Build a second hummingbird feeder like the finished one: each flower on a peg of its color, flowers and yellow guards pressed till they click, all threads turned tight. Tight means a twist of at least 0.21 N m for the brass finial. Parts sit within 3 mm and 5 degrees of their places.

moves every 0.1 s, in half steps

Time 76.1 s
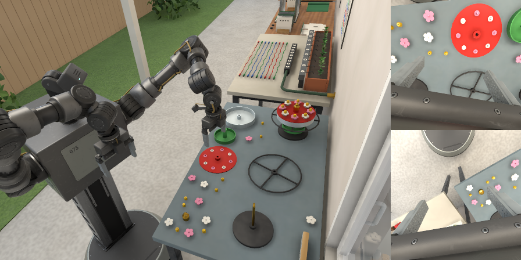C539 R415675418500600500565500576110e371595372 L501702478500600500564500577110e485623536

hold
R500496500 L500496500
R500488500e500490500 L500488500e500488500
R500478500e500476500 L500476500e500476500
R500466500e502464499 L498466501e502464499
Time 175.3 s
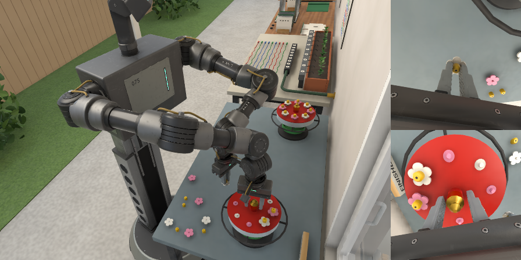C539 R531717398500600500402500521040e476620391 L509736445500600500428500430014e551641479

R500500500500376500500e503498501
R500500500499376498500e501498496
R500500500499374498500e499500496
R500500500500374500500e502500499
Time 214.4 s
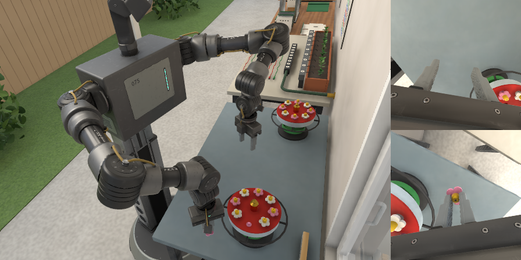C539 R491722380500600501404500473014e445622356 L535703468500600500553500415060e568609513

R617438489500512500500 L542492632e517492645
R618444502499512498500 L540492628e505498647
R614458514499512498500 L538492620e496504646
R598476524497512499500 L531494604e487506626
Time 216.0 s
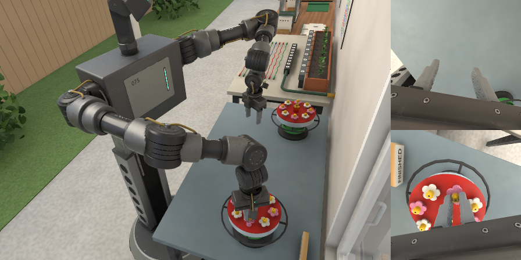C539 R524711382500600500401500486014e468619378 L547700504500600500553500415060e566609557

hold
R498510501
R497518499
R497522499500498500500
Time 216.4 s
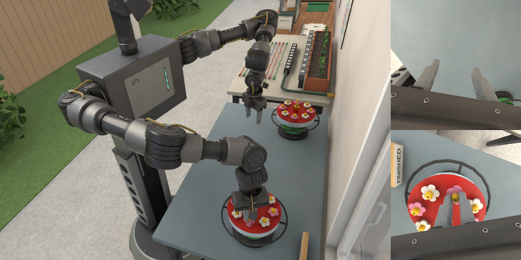C539 R524713382500600500401500486014e468620378 L547700504500600500553500415060e566609557

R497520499
R498524501
R500528500
R500522500
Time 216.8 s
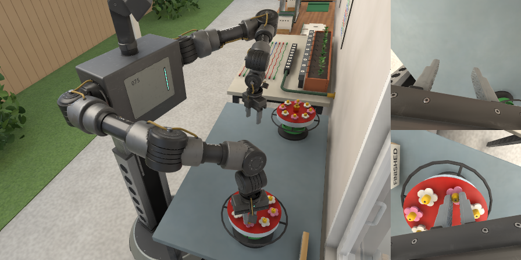C539 R524716382500600500401500485014e468623379 L547700504500600500553500415060e566609557

R500518500500500500500
R500508500
R500498500
R500494500
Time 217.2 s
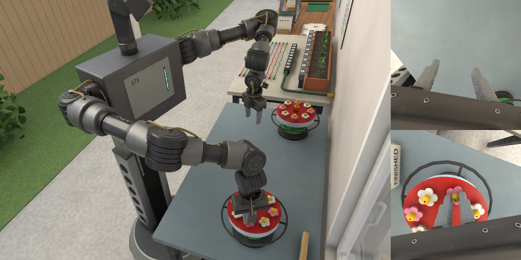C539 R524716382500600500401500485014e468623379 L547700504500600500553500415060e566609557

hold
hold
R500494500500500500512
hold
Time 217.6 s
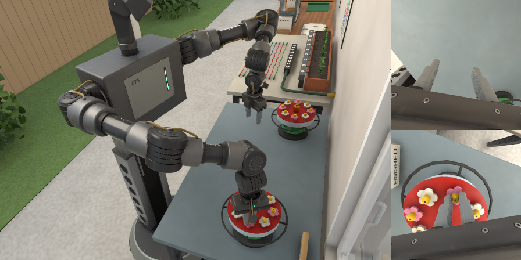C539 R524716382500600500401500485015e468623379 L547700504500600500553500415060e566609557

hold
hold
hold
R498488501
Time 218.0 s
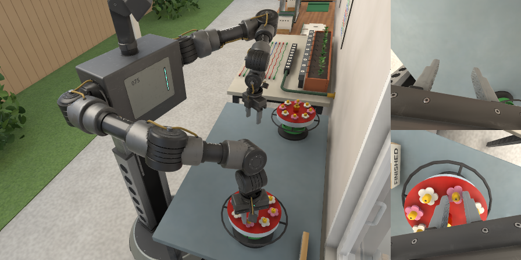C539 R524716382500600500401500485026e468622379 L547700504500600500553500415060e566609557

R494476500
R471460496
R438454495500500500517
R405454492e422456416
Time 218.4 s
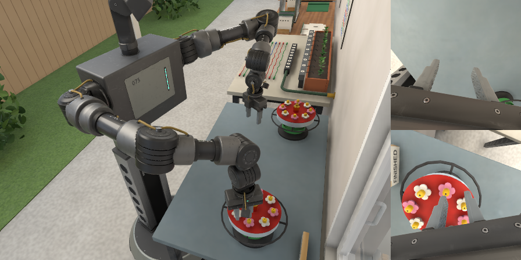C539 R517708382500600500401500485039e463617372 L547700505500600500553500415060e566609557

R383462489500500500528e408462412
R373470489e402464419
R371474490e405458432
R382480492e412460445
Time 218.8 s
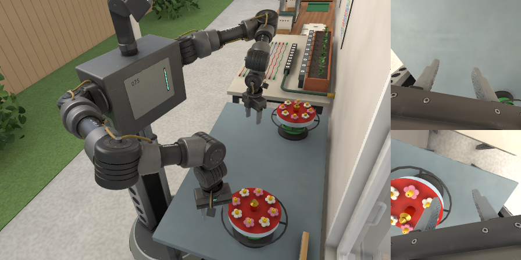C539 R495703380501600499401500485060e445609357 L547700504500600500553500415060e566609557

R397484493e425472459
R423490494
R452494496
R478498497
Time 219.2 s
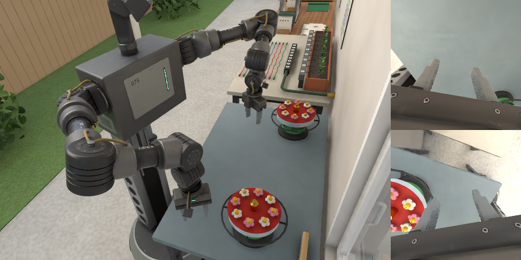C539 R479700378500600500401500485060e433605350 L547700504500600500553500415060e566609557

hold
hold
hold
hold
hold
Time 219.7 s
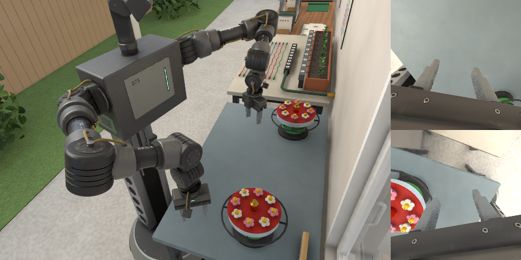C539 R479700378500600500401500485060e432605350 L547700504500600500553500415060e566609557

hold
hold
hold
hold
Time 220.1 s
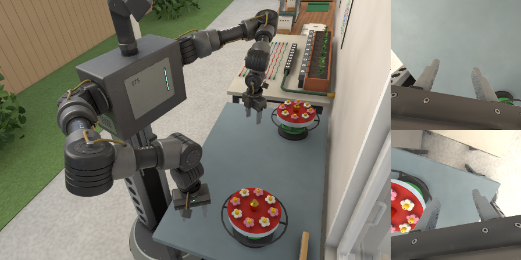C539 R479700378500600500401500485060e432605350 L547700504500600500553500415060e566609557

hold
hold
hold
hold
